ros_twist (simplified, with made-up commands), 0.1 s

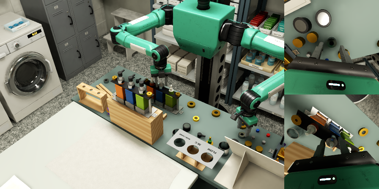R 532 32 148, -1 0 -100, -70 72 1, 42. L 498 521 48, 1 0 -100, -50 -87 0, 52. Base. Camera 1535 810 1162, -56 -52 -65, -64 77 -7

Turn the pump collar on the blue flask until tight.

right_twist: {linear: {x: 0.000, y: 0.000, z: 0.000}, angular: {x: 0.00, y: 0.00, z: 0.00}}
right_gripper: {position: 0.042}
left_twist: {linear: {x: 0.000, y: 0.000, z: 0.000}, angular: {x: 0.00, y: 0.00, z: 0.00}}
left_gripper: {position: 0.052}
cmd_vel: {linear: {x: 0.000, y: 0.000}, angular: {z: 0.00}}
